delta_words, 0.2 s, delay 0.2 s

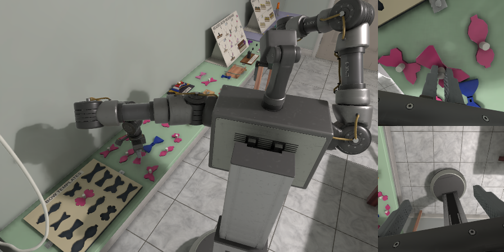R 374 643 1054, 0 100 0, 96 0 -29, 110. L -259 980 886, 1 100 0, -36 0 93, 13. Base. Camera 1953, 0 66 75, 100 0 0

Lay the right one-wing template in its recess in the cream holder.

R near 1 tipaway 0 L left 59 up 44 near 43 cw 8 close 13 B500500500
